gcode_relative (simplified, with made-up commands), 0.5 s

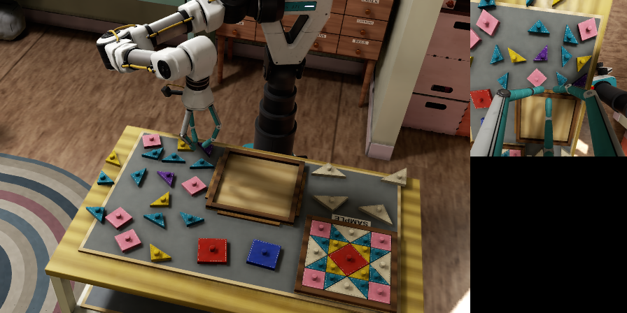R 457 -344 965, 0 0 -100, -72 69 0, 22, tips 0 -17 199, 15 9 200, -15 9 200. Base. Camera 1578 -434 1992, -71 13 -69, 13 99 5

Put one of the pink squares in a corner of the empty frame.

G91 G1 X27.0 Y-10.2 Z-57.4 A-0.1 B0.0 C18.1 S22.2
